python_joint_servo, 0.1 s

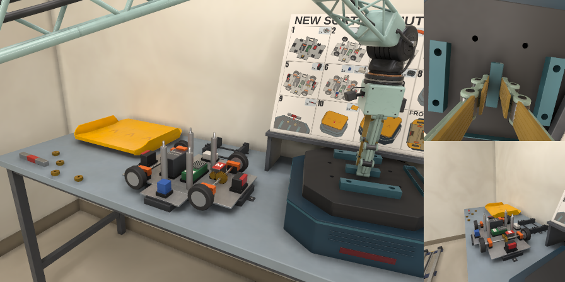R joints 31 65 48 0 67 50, 939 -541 163, 0 0 -100, 99 16 0, 23. Torso joints 167. Base. Camera 52 -495 510, 84 42 -34, 46 -89 3
arm.servo_j([0.537, 1.139, 0.839, 0.001, 1.167, 0.868])
arm.gripper.move(0.023)
torso.move(0.167)
base.move(0.000, 0.000, 0.000)

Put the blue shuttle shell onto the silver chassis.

arm.servo_j([0.542, 1.114, 0.880, 0.001, 1.151, 0.863])
arm.gripper.move(0.011)
